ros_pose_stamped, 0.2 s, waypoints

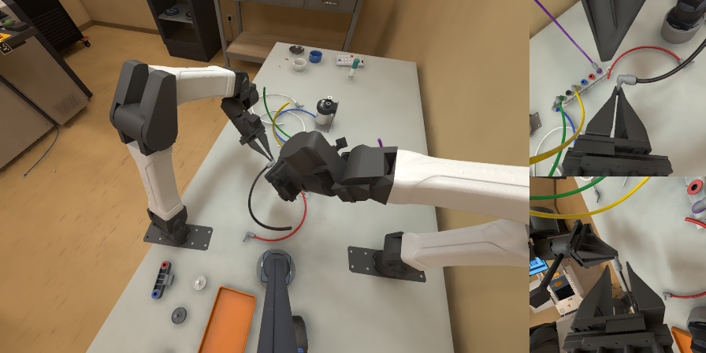R 245 5 178, 48 56 -68, -32 -61 -72, 28. L 274 49 145, -39 -63 -67, -58 74 -36, 5. Camera -74 12 599, 53 8 -85, 14 -99 -1
right_pose: {position: {x: 0.2448, y: 0.0055, z: 0.1784}, orientation: {x: -0.882, y: 0.250, z: -0.167, w: 0.363}}
right_gripper: {position: 0.0282}
left_pose: {position: {x: 0.2745, y: 0.0494, z: 0.1446}, orientation: {x: 0.233, y: -0.883, z: 0.279, w: 0.296}}
left_gripper: {position: 0.0049}

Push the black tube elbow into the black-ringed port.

right_pose: {position: {x: 0.2391, y: 0.0088, z: 0.1786}, orientation: {x: -0.881, y: 0.238, z: -0.176, w: 0.368}}
right_gripper: {position: 0.0281}
left_pose: {position: {x: 0.2744, y: 0.0470, z: 0.1384}, orientation: {x: 0.262, y: -0.866, z: 0.274, w: 0.326}}
left_gripper: {position: 0.0000}
